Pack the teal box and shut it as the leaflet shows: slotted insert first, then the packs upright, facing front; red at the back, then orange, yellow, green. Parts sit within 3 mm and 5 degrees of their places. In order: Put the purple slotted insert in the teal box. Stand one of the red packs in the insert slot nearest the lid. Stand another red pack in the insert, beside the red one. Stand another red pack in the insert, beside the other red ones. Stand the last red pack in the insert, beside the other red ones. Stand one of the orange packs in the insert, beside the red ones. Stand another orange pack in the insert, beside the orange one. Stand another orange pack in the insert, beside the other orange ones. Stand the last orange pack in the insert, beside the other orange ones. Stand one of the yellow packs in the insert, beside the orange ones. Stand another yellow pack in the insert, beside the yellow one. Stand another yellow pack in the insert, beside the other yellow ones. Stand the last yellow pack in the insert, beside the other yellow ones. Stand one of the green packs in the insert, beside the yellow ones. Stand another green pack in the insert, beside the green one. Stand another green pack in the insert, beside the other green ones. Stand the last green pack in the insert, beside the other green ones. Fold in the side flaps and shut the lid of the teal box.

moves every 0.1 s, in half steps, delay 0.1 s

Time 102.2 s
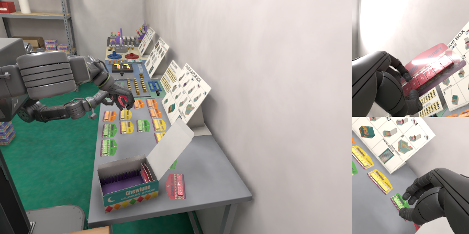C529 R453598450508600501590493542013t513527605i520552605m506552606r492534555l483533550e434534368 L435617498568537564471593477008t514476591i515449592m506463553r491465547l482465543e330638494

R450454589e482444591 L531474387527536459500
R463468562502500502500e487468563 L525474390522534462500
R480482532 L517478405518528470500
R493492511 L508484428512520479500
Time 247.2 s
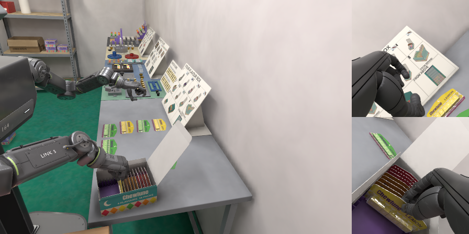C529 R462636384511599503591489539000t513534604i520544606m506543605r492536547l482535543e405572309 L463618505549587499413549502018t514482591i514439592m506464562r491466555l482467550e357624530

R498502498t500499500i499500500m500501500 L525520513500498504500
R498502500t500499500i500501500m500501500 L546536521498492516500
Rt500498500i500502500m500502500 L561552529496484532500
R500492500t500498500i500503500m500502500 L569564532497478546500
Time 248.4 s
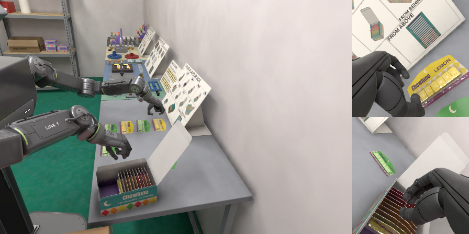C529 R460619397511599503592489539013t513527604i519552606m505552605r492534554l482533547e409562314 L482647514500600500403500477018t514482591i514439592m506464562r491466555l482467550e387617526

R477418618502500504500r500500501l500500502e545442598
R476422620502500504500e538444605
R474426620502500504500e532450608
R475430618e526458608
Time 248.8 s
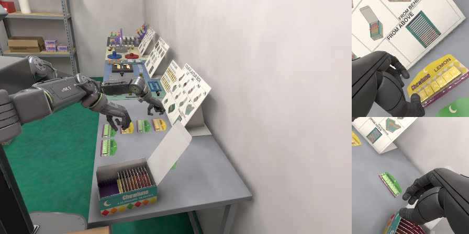C529 R456605418508600503592492538013t513527604i519552606m505553605r492534555l482533550e418552331 L483647514500600501403500477018t514482591i514439592m506464562r491466555l482467550e387617526

R477436610500498502500e519464603
R480452586e511474582
R485466559e504482557
R491482529502500500500
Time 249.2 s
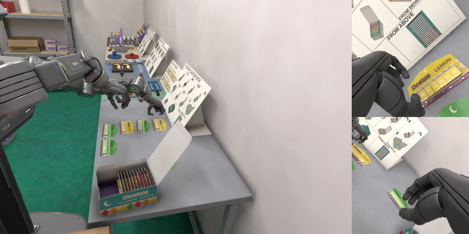C529 R452594439506600502592494539013t513527604i519552606m505553605r492534555l482533550e421543352 L483647514500600500403500477018t514482591i514439592m506464562r491466555l482467550e387617526

hold
hold
R498498498
hold
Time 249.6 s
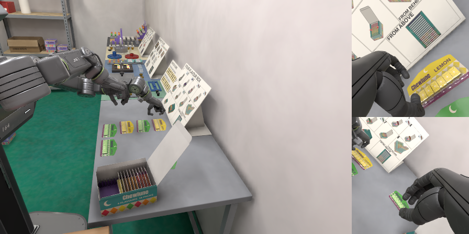C529 R452593440506600503592493539013t513527604i519552606m505553605r492534555l482533550e421543354 L483647514500600500403500477018t514482591i514439592m506464562r491466555l482467550e387617526

L496500500
L496510500
L498522500
L498532498
L498536498
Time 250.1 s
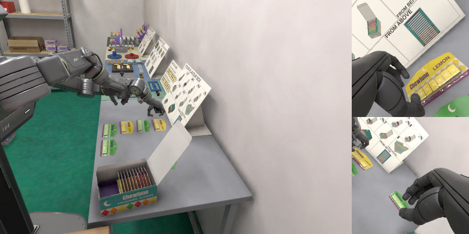C529 R452593440506600503592493539013t513527604i519552606m505553605r492534555l482533550e421543354 L482649514500600500403500477018t514482591i514439592m506464562r491466555l482467550e387617526

L496536500
L496534500
L498528498
L498522498t500497500i500503500
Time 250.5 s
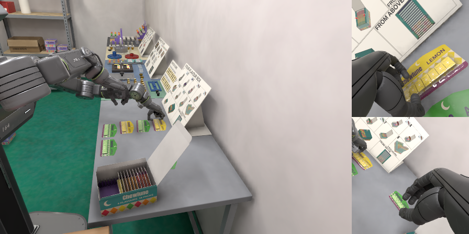C529 R452593440506600503592493539013t513527604i519552606m505553605r492534555l482533550e421543354 L482656515500600500403500477018t514482591i514439592m506464562r491466555l482467550e386620525

L498514498t500495500i500505500
L498508498
Lt500497500i500505500
L496502498i500505500
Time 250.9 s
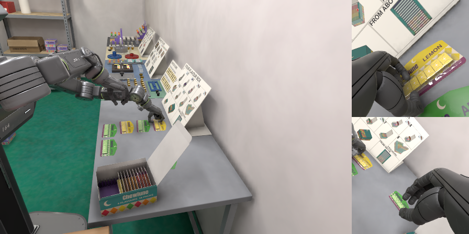C529 R452593440506600503592493539013t513527604i519552606m505553605r492534555l482533550e421543354 L482659514500600500403500477011t514478591i514444591m506464562r491466555l482467550e386621524

Lt500498500
Lt500497500i500505501
Lt500500499i500501499
L498502500t501497498i501504498m500500499r500500498l501500499
Lt501493497i501507497m500500497l501500498
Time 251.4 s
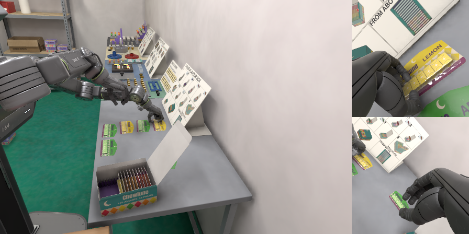C529 R452593440506600503592493539013t513527604i519552606m505553605r492534555l482533550e421543354 L482659514500600500403500477009t514477590i515447591m506464562r491466555l482467549e386621524

Li501507497r500500497
Lt500492497i501508497m500500497l501500498
L498498498t501492497m500500497r500500498l501500498
L498480498r500500498
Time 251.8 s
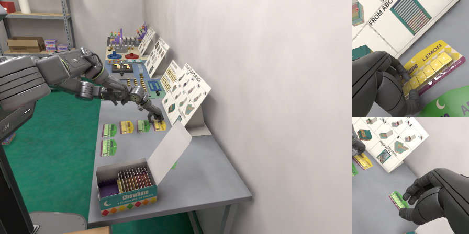C529 R452593440506600503592493539013t513527604i519552606m505553605r492534555l482533550e421543354 L482659514500600500403500477008t514476590i515447591m506464558r492466552l483467547e386621524

L496456496i502509497m500500497r500500498l500500498
L491418487501500492500
L483392474506498483500m500500497r500500498l500500498
L467390450512496467500
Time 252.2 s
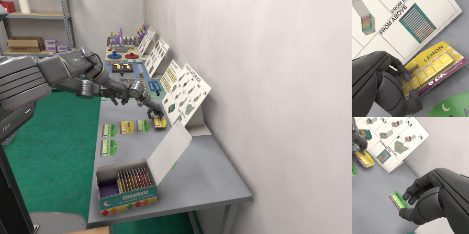C529 R452593440506600503592493539013t513527604i519552606m505553605r492534555l482533550e421543354 L482650513503600501403503477008t515476590i516448592m506464555r492466550l482467545e386619526

L456404425517496454500
L446426409518496444500m500499499r500499498l500499499
L443442401519494438500
L443454399519494436500
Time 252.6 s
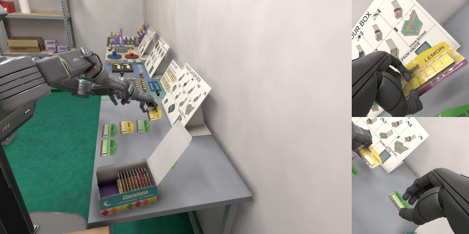C529 R452593440506600503592493539013t513527604i519552606m505553605r492534555l482533550e421543354 L474632499535593514410538476008t515476590i516448592m506463553r492466548l482466543e377622528

L445462399522494434500
L445466399522494434500e451592418
L445468401522494432500e438606388
L445470401522492434500e437594384
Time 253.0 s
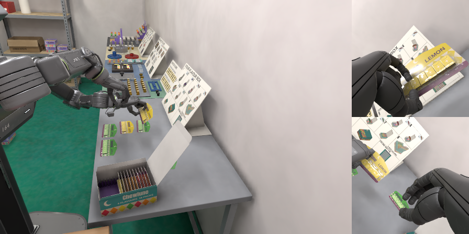C529 R452593440506600503592493539013t513527604i519552606m505553605r492534555l482533550e421543354 L467626484564572525430569480008t515476590i516448592m506463553r492466548l482466543e371632520

L445472401522492434500e449570398
L447472395522492434500e467546416
L448474391524494434500e486534426
L450474388521494438500e495530421
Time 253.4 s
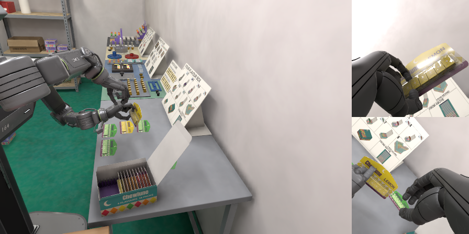C529 R452593440506600503592493539013t513527604i519552606m505553605r492534555l482533550e421543354 L458620467585538537464593488008t515476590i516448592m506463553r492466548l482466543e362646502

L452474390520496444500e499526419
L460476407515498455500e506520432
L470480430512498469500e504512448
L482488460e502508468
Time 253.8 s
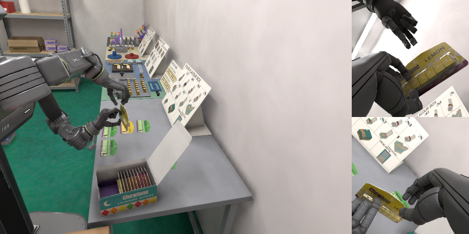C529 R452593440506600503592493539013t513527604i519552606m505553605r492534555l482533550e421543354 L451614449591505542495600498008t515476590i516448592m506463553r492466548l482466543e361651488

L492494481e500502484
Le500500496
L498498498500502498500
hold
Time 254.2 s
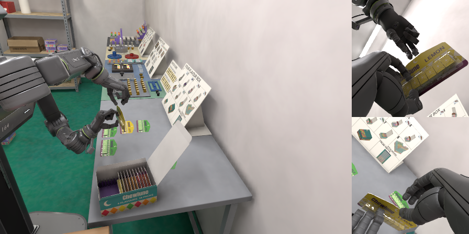C529 R452593440506600503592493539013t513527604i519552606m505553605r492534555l482533550e421543354 L450613445591501542499600500008t515476590i516448592m506463553r492466548l482466543e361651484

Li501509495m500499500r500499499l500499500
R498500500
R502510496504494504500
R505520494505488509500
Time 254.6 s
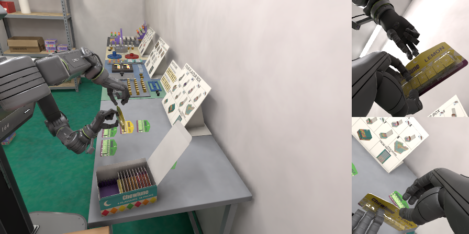C529 R452593440506600503592493539013t513527604i519552606m505553605r492534555l482533550e421543354 L450613445591500542500600500008t515476590i516448592m506462553r492465547l482465543e361651484

R505528494505488509500
R502528496504492504500
R498524498
R496516500t500503500i500496500m500497500
